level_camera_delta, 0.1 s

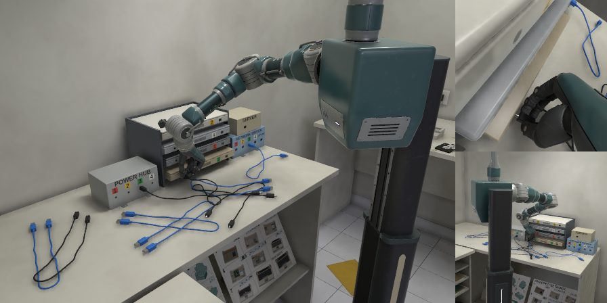R -161 584 1203, -29 96 -2, 63 21 75, 8, tips 13 34 124, 24 56 125, 6 57 125, -10 43 56, -22 42 51. Base. Camera 639, 0 38 92, 100 1 0

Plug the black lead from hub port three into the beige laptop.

R496500502500500501492t506519493i498490496m499491496r500500500l500500500
